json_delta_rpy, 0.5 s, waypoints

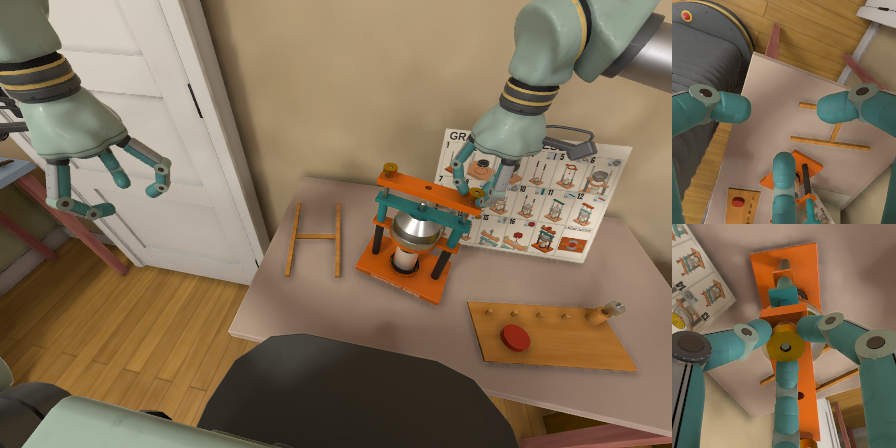R 504 -155 297, 0 0 -100, -55 83 0, 24, tips 0 -19 146, 19 8 146, -17 13 146. L 333 372 339, 1 0 -100, 64 77 0, 50, tips 0 33 133, 28 -16 134, -28 -16 134. Base. Camera 103 17 600, 67 14 -73, 20 -98 0

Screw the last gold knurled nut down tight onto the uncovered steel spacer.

{"right": {"position": {"x": -0.5, "y": 0.5, "z": 0.6}, "rotation": {"roll": 0.0, "pitch": 0.0, "yaw": -0.3}, "grip": 0.27, "thumb": {"thumb_x": 0.0, "thumb_y": -8.3, "thumb_z": -0.1}, "index": {"index_x": 5.6, "index_y": 4.6, "index_z": 0.0}, "middle": {"middle_x": -6.9, "middle_y": 2.1, "middle_z": 0.0}}, "left": {"thumb": {"thumb_x": 0.0, "thumb_y": 0.1, "thumb_z": 0.0}, "index": {"index_x": 0.3, "index_y": -0.1, "index_z": 0.1}, "middle": {"middle_x": 0.4, "middle_y": -0.2, "middle_z": 0.1}}, "base": {"forward": -0.1, "left": 0.2, "turn_left": 0.0}}
